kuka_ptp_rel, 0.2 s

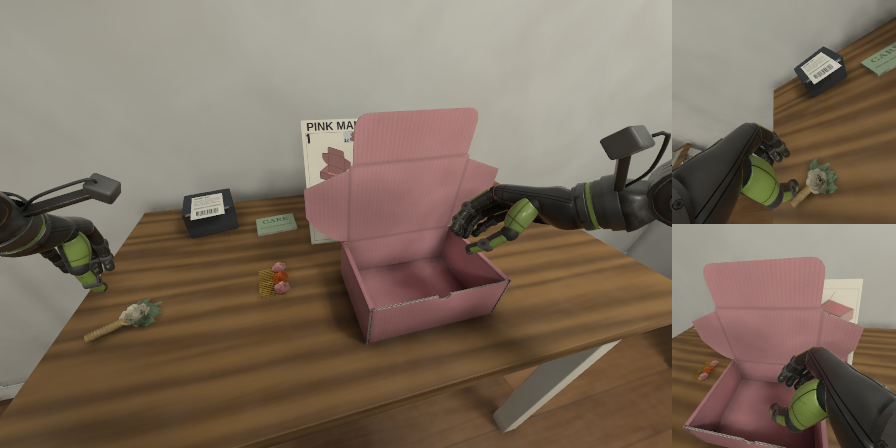R joints 97 104 -70 129 108 -57 50, 360 -303 979, 14 63 -77, 99 -15 6, 31, tips 15 24 124, 21 69 125, 4 71 125, -12 72 122, -27 74 109. L joints 95 61 -71 117 68 -98 67, 469 275 930, 0 0 -100, -96 -29 0, 34, tips 15 -23 124, 21 -71 125, 4 -72 125, -12 -73 122, -27 -75 109. Torso joints 240. Base. Camera 105 -22 1227, 79 -20 -58, -25 -97 0

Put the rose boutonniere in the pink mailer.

R: PTP_REL {A1 0.09, A2 -0.03, A3 0.09, A4 -0.05, A5 0.07, A6 -0.14, A7 0.03}
R: GRIP(34.3)
R: SET_thumb({thumb_x 0.0, thumb_y -4.9, thumb_z 1.4})
R: SET_index({index_x 0.0, index_y 3.5, index_z 1.7})
R: SET_middle({middle_x 0.0, middle_y 2.2, middle_z 0.8})
L: PTP_REL {A1 0.91, A2 1.53, A3 -2.18, A4 1.25, A5 0.10, A6 1.05, A7 1.09}
L: GRIP(36.1)
